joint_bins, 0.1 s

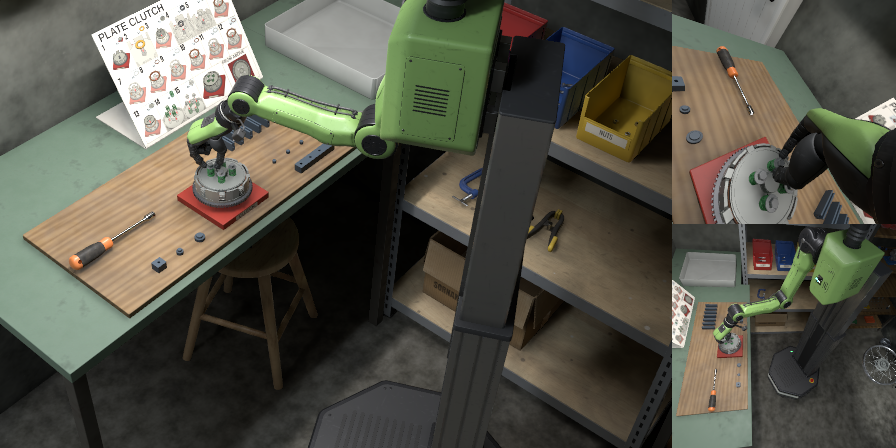R joints 12 2 90 -68 -6, 543 -182 973, -5 -11 -99, 99 8 -6, 7, tips 15 30 124, 16 60 125, 6 44 74, -10 40 66. Torso joints 928. Base. Camera -66 1321 2317, 15 -71 -69, -97 -24 4

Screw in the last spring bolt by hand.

128 128 128 128 128 0 128 129 128 128 127 128 128 128 128 128 128 128 128 128 128 128
